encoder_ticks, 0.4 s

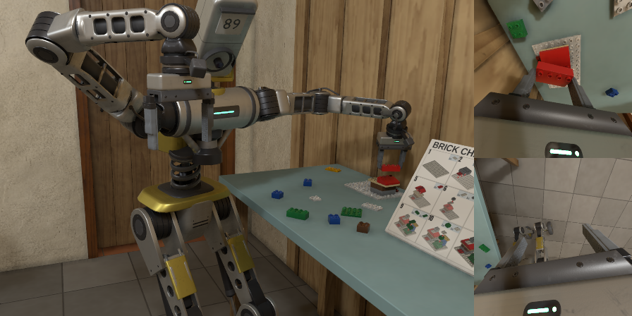R joints -13 129 31 103 -50 92 -151, 369 -321 344, 0 0 -100, 0 -100 0, 110. L joints 109 97 -111 83 -106 96 122, 272 646 118, -20 20 -96, -70 -72 0, 63. Torso joints 349. Base. Camera 1036 -780 497, -72 65 -23, 67 74 1
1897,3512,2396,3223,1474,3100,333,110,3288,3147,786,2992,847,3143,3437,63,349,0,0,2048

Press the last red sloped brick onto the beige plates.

1896,3511,2395,3224,1473,3100,333,110,3338,3192,757,2970,860,3198,3643,53,349,0,0,2048
